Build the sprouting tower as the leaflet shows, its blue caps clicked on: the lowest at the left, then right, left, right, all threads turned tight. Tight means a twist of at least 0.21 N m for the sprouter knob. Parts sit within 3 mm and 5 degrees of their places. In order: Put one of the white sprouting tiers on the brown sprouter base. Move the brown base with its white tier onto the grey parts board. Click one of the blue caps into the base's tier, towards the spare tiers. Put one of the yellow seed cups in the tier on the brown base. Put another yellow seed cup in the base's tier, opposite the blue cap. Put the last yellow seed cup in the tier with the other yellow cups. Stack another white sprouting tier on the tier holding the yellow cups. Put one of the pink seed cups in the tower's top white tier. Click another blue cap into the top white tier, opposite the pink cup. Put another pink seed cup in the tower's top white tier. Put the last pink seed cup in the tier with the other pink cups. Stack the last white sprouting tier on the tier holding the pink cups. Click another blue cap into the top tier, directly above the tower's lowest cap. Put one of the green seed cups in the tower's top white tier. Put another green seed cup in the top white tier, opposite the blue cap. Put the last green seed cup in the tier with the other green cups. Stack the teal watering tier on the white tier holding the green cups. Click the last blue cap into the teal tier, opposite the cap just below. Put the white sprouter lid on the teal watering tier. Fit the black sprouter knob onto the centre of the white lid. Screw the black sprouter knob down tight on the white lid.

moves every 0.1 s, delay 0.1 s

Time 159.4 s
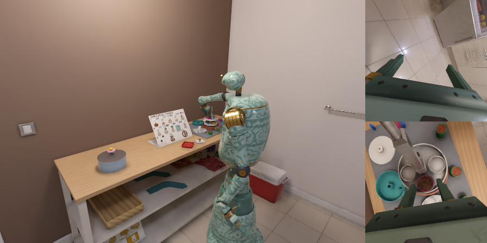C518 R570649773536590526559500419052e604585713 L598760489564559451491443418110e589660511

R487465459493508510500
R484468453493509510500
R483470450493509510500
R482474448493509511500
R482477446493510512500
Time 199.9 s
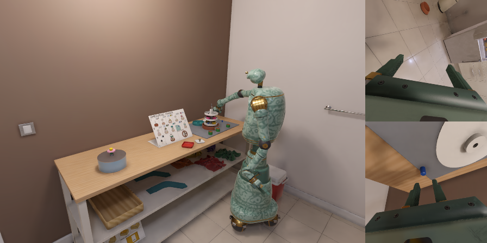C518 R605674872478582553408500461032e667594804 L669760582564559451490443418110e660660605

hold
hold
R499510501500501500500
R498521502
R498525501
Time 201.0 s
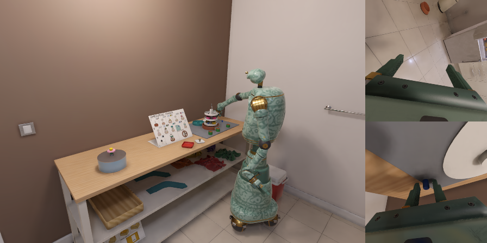C518 R605685873478582553408500462032e661602801 L669760582564559451490443418110e660660605

hold
hold
hold
R499494498
R496485495500499500500
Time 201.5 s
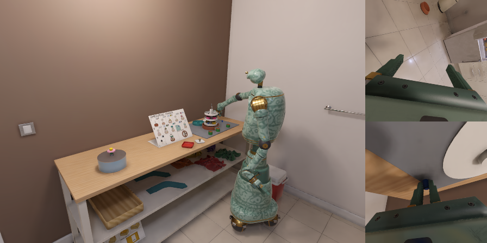C518 R605685873478582553408500462015e662601801 L669760582564559451490443418110e660660605

R491476486500497500500
R483470474500494500500
R476466464500492500500e515475506
R472462457500491500500e511476505
R471461454500492500500
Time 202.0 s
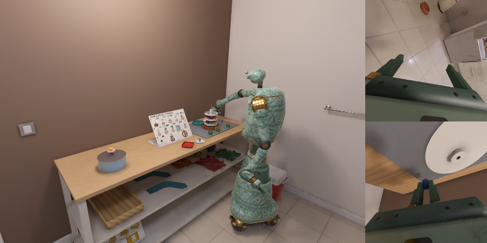C518 R598672863474582551411500455015e668592804 L669760582564559451490443418110e660660605

R472460453500492500500
R472460452500492500500
R472462451500493500500
R472463450499494500500
R473464449499494500500e485484497
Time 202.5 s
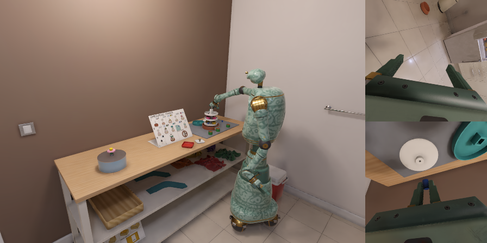C518 R582650835466582547419500442015e669583805 L669760582564559451490443418110e660660605

R475465448500495500500e481482495
R476467448500495499500e479483494
R478470447500496499500e476484492
R480473446500497500500e474484490
R484478444e474484488
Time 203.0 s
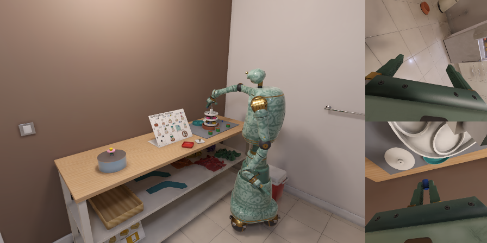C518 R569632808463582544424500435015e657574801 L669760582564559451490443418110e660660605

R490486442e472485486
R497498445499501500500
R506510453499503500500
R512518465499504500500
R513519478500504500500
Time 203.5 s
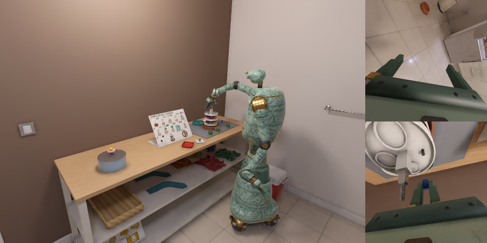C518 R567630780463582544423500436015e645569795 L669760582564559451490443418110e660660605

R510515489500503499500
R505507496
hold
hold
R501507499
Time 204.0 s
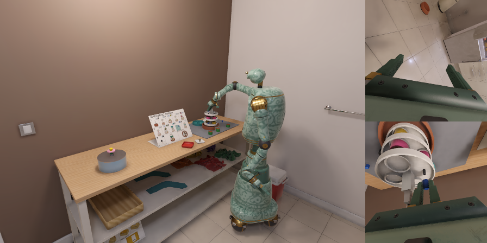C518 R570635776465582546421500439015e643570794 L669760582564559451490443418110e660660605

R502514498
R501517498
R501515499
R500509500
hold
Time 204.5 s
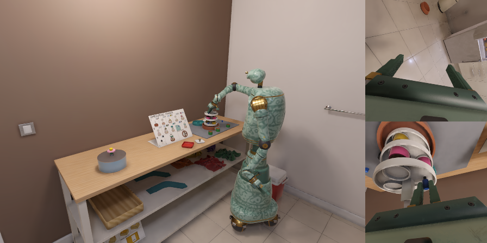C518 R571642775466582546421501439015e642574794 L669760582564559451490443418110e660660605

hold
hold
R501503499
R501506500
R500507500
R500507500
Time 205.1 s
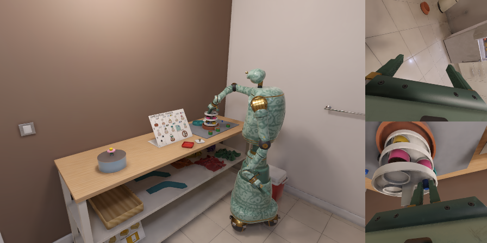C518 R571644775465582546421500439015e642575794 L669760582564559451490443418110e660660605

R500509500
R499512501
R499514501
R500515501
hold
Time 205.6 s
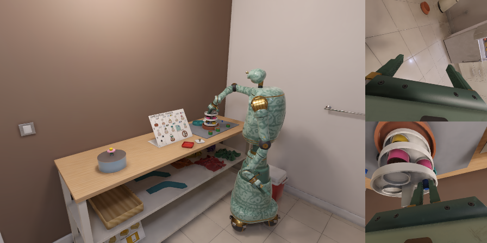C518 R571644776464581547421500439015e641575794 L669760582563560451490443418110e660660605

hold
R500508499
R501502499497500498510
R501501499
R500500499
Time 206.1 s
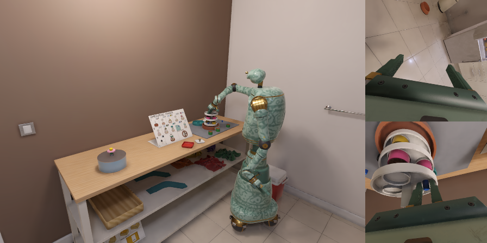C518 R571645775465582546421500439025e642575794 L669760582564559451490443418110e660660605

hold
R500497499
R500489500
R502481498500499500500
R511477488498497499500e508483501
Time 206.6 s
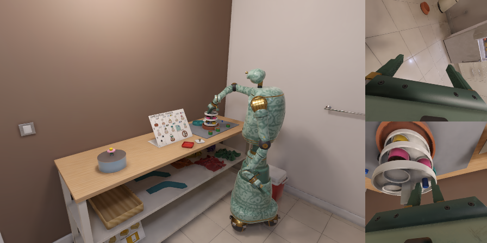C518 R571640775465582545421500439025e643573794 L669760582564559451490443418110e660660605

R520481477496496497535
R524495466495499495500
R525513460494502495500
R522530462494504495500
R520542469495506496500
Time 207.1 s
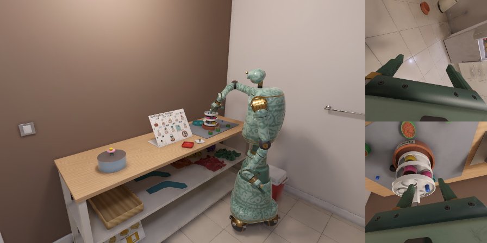C518 R582642758471588537421500439060e640569792 L669760582564559451490443418110e660660605

R518549479495505496500
R517551487495503496500
R517547497495500496500
R516541503495498497500
R513530507495497498500
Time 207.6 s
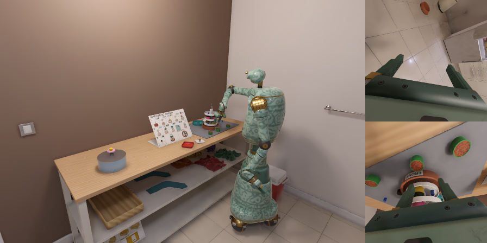C518 R591667753478593531419501442060e636584791 L669760582564559451490443418110e660660605

R510521507497496498500
R506511505
hold
R500500500499500500500
hold
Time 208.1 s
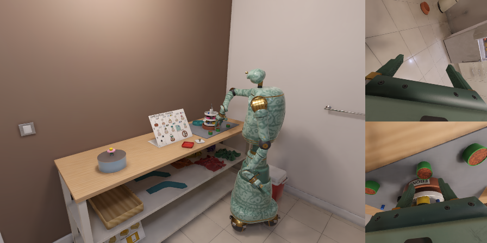C518 R594673755479594527421500439060e640587793 L669760582564559451490443418110e660660605

hold
R503511497
R504522496
R503527497
R501524499
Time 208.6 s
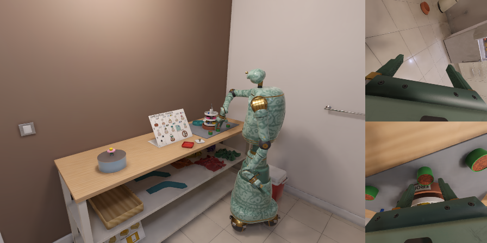C518 R595679754479594527421500439060e639591793 L669760582564559451490443418110e660660605

R501514499
hold
hold
R500499500500500500480
hold
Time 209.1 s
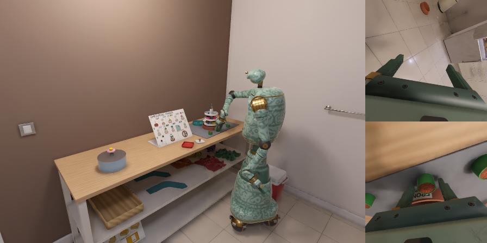C518 R595684754479594527421500439057e638595791 L669760582564559451490443418110e660660605

hold
R500500500
R500498500500500500496
R500490500
R499478500
R497465499500499500500e501476503
R496455498
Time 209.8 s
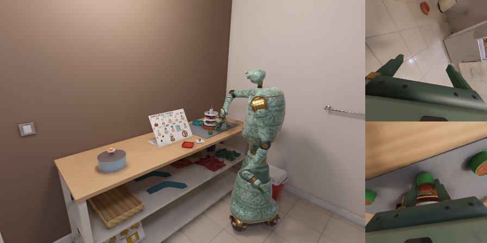C518 R595680754479594527421500439043e639592792 L669760582564559451490443418110e660660605

R495447499501497500500
R495442501501495500500
R494441505500493499500
R494444510500490499500
R494449515500486500500
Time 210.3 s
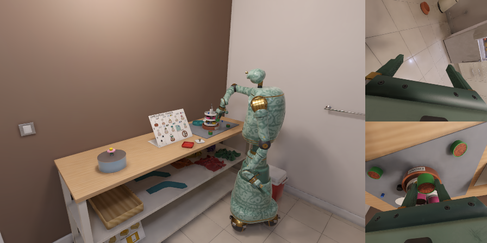C518 R592649754476594525427500432043e647572796 L669760582564559451490443418110e660660605

R494457521501484500500
R495470525501483499500
R494482526500484499500
R494493526500485500500
R495501525500487500500
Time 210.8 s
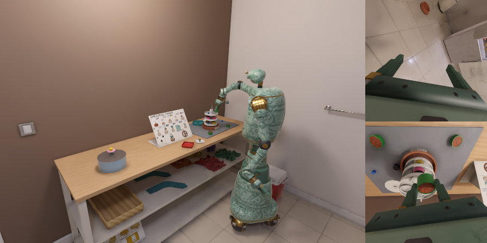C518 R589631766471594517450500413043e662571802 L669760582564559451490443418110e660660605

R496506521500490500500
R496507515500494501500
R497505508501497500500
R499501502501499500500
hold
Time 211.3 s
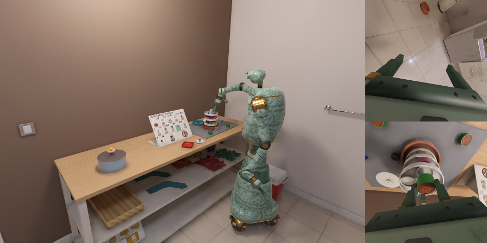C518 R587634774468594513462500408043e666574804 L669760582564559451490443418110e660660605

hold
R501508500
R501517499
R500520499
R500517499
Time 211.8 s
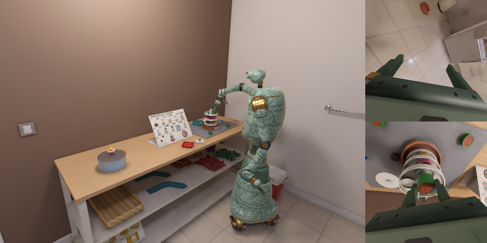C518 R587637774468594513462500408043e666576804 L669760582564559451490443418110e660660605

R500510499
hold
hold
R500500500500500500510
hold
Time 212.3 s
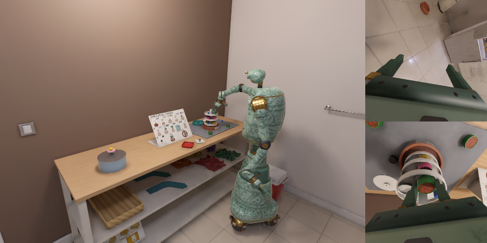C518 R587642774468594513462500408043e665578804 L669760582564559451490443418110e660660605

hold
hold
R501498500
R501489500
R503480502500499500500
R514479509500494500500
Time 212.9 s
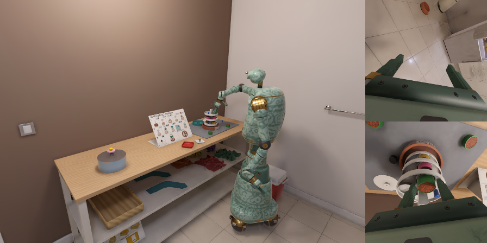C518 R587641774468594513462500408053e665577804 L669760582564559451490443418110e660660605

R526486517500489499507
R535501519499485499500
R538517516499481499500
R538530511500480498500
R535536506500480498500
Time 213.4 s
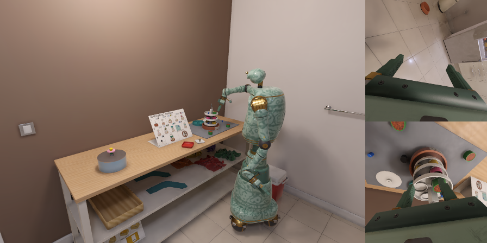C518 R601638781467594505483500401060e685581806 L669760582564559451490443418110e660660605

R533539504500480499500
R532541504500481500500
R532542504500482500500
R531540505500483500500
R528535506500485501500
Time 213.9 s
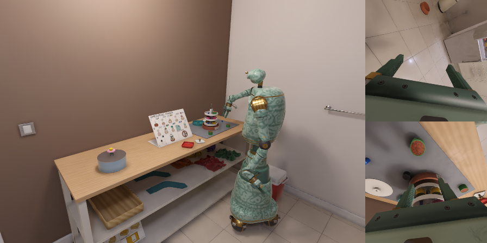C518 R620661784468594493521500402060e705586803 L669760582564559451490443418110e660660605

R525529506500488501500
R520520505500491501500e513503494
R514513504499494500500e509504496
R506506503499497500500
R502502501500499500500
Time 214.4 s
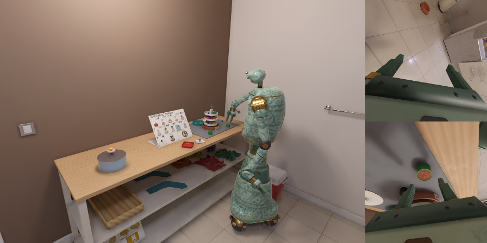C518 R630673787468594487538500408060e711588800 L669760582564559451490443418110e660660605

R500500500
hold
R499501500
R499510500
R498519499
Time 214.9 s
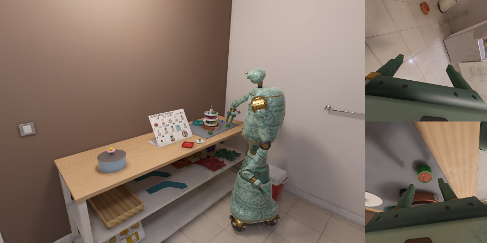C518 R630674787468594487538500408060e711588801 L669760582564559451490443418110e660660605

R498523499
R499521499
R501512500
hold
hold
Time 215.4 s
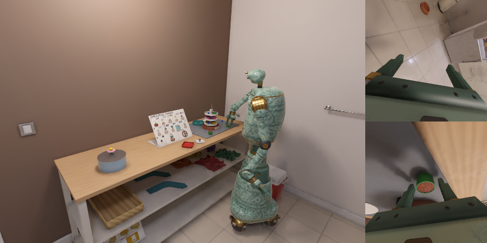C518 R630684787468594487538500408060e704588803 L669760582564559451490443418110e660660605

hold
R499500500500500500481
hold
hold
R501499499500500500496
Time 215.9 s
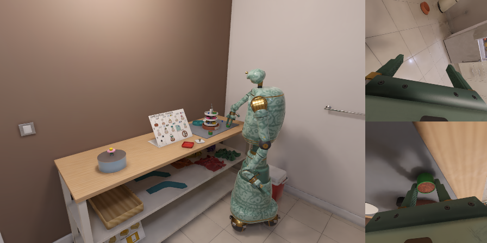C518 R630684787468594487538500408043e704588803 L669760582564559451490443418110e660660605

R500498500
R498489501
R494477501500501500500
R485465503500502500500
R477456506500502500500
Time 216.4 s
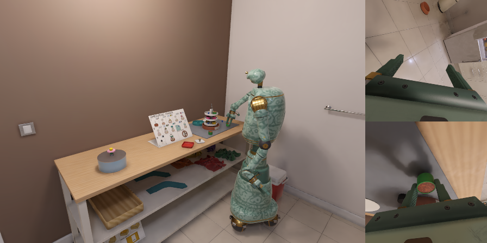C518 R628677788468594487537500407043e707588802 L669760582564559451490443418110e660660605

R472449506
R471446506
R471445505500498500500
R470446504500496500500
R466448503500492500500
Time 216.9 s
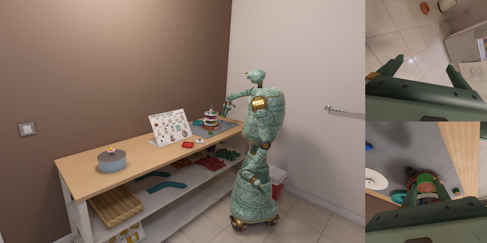C518 R614649791468594487538500408043e701585804 L669760582564559451490443418110e660660605

R462452501500490500500
R458466498500487500500e455486506
R457483497501486500500
R464498497501489501500
R475507497500492501500
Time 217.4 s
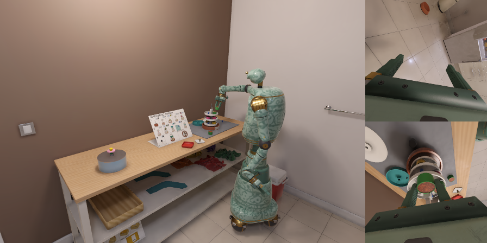C518 R595632791472594481555500417043e682580806 L669760582564559451490443418110e660660605

R487507498
hold
hold
hold
R500509499
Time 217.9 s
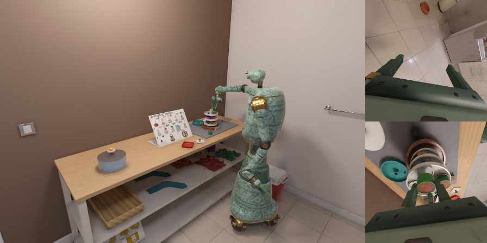C518 R588634790472594479561500421043e675580805 L669760582564559451490443418110e660660605

R500517499
R500520499
R500517500
R500510500
R500503500
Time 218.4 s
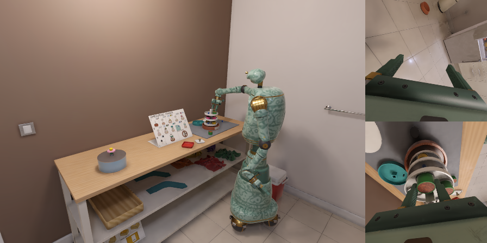C518 R588641790473594479561500421043e674582806 L669760582564559451490443418110e660660605

hold
hold
R501500500500500500510
hold
hold
R500500499
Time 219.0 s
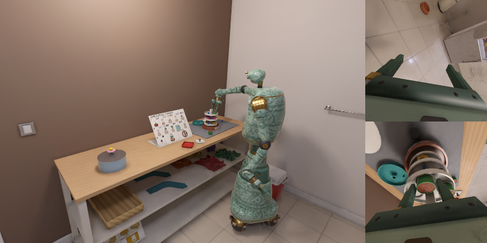C518 R588642790472594479561500421053e674582806 L669760582564559451490443418110e660660605

R500494499
R501483499500499499500
R505474491502498497500
R511470478505496494500
R514473464507494492507
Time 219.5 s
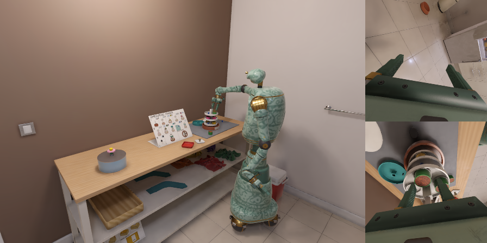C518 R590633785477596481563500423053e674579805 L669760582564559451490443418110e660660605

R513480454508493491500e480481494
R505494449507493492500e471482493
R494510448505493494500
R486525451502495497500
R480535456500497500500
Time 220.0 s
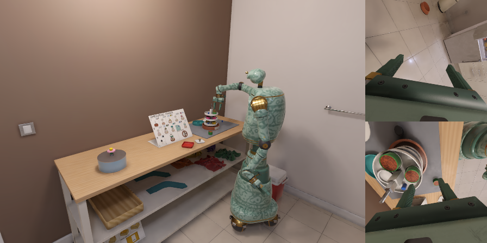C518 R591631762490599490572500430060e662573803 L669760582564559451490443418110e660660605

R478541461497499503500
R476544464496501504500
R476546467495502505500
R476547468494504506500
R479545470494506506500
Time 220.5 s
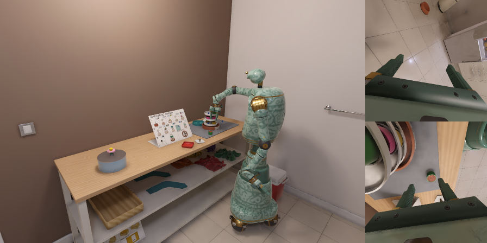C518 R577657741484597484570500429060e641586794 L669760582564559451490443418110e660660605

R483541472494507507500
R487534476495507507500
R491525481496507506500e492517491
R495515488497505504500
hold
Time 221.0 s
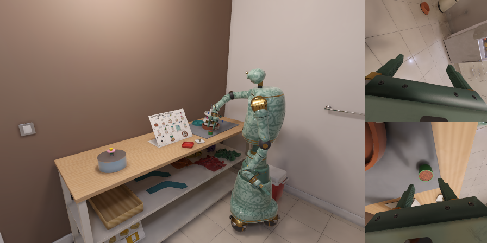C518 R571672730474594479562500422060e635596789 L669760582564559451490443418110e660660605

R500501499
R500500500500501500500
R500500500
hold
R500505501
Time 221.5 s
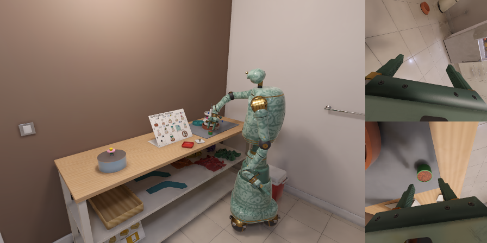C518 R571673729473594479561500421060e635597788 L669760582564559451490443418110e660660605

R499516501
R499524500
R500524500
R501517500
R501508500
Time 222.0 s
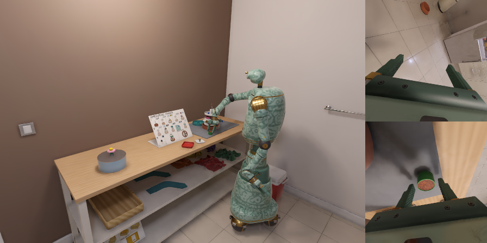C518 R571683730473594479561500421060e634602786 L669760582564559451490443418110e660660605

hold
hold
hold
R500499500500500500481
hold
hold
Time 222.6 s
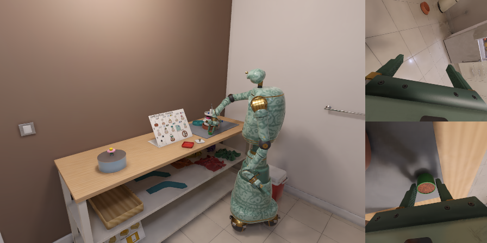C518 R571684730473594479561500421043e634604786 L669760582564559451490443418110e660660605

R500500500500500500497
R499494500500499500500
R496484501
R489474504500496500500
R481467508500492500500
R475461513500489500500
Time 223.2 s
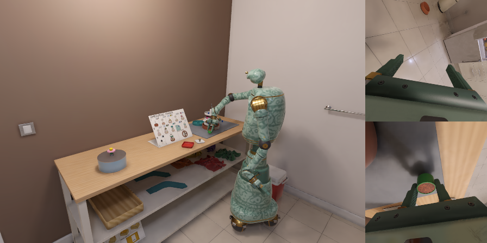C518 R567676731474594478564500423043e633598787 L669760582564559451490443418110e660660605

R472456518500487500500
R472453523500484500500
R475452528500482500500
R480454534500480500500
R486457539500479500500
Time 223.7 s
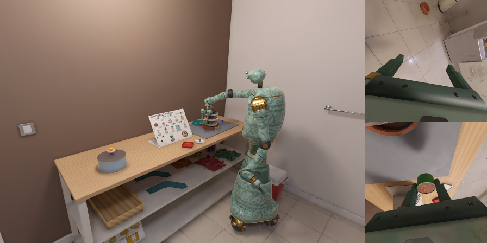C518 R554652743481594471583500444043e630589786 L669760582564559451490443418110e660660605

R492460543500478500500
R499465546500477500500
R507472549500476500500
R514478551501476500500
R520484552501476499500
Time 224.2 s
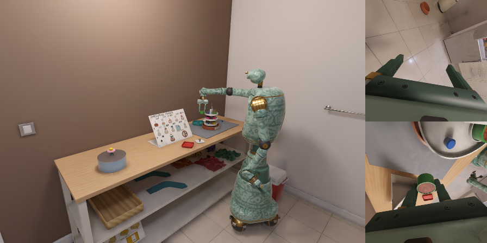C518 R553633767494594465599500484043e629584784 L669760582564559451490443418110e660660605

R526490551501475499500
R530497545500475499500
R532505536501476500500e510500510
R529509524501480500500
R522510509501485499500
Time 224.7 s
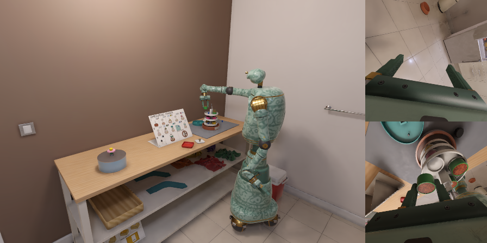C518 R567631790509594467596501528043e632583788 L669760582564559451490443418110e660660605

R513509500500491499500
hold
hold
hold
R502509499
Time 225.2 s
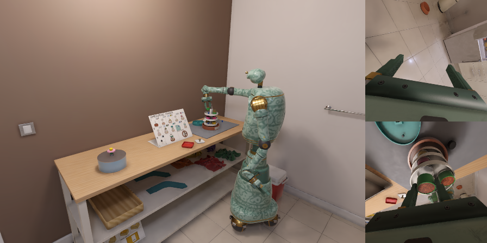C518 R572634791513594468592500538043e634585789 L669760582564559451490443418110e660660605

R502518499
R502521499
R501518499
R501511499
hold
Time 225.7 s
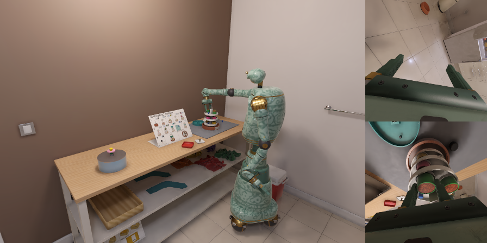C518 R572642790513594468592500538043e635589790 L669760582564559451490443418110e660660605

hold
R500500500500499500510
hold
hold
hold
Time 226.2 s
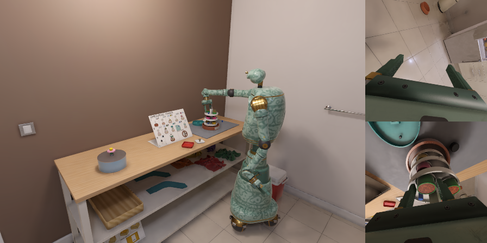C518 R572642790513594468592500539053e635589790 L669760582564559451490443418110e660660605

R501494500
R501484500500501500500
R503475505500506500500
R509470512501513500500
R516468520501520500493
